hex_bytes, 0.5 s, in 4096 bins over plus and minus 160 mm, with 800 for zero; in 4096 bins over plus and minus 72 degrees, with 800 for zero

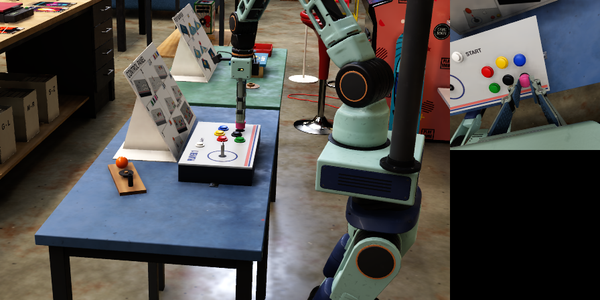R 59 613 1920, 0 100 -1, 11 1 99, 23. Base. Camera 1579, 1 36 93, 100 -2 0

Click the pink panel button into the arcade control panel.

80A8019217FE80D800E63800800800
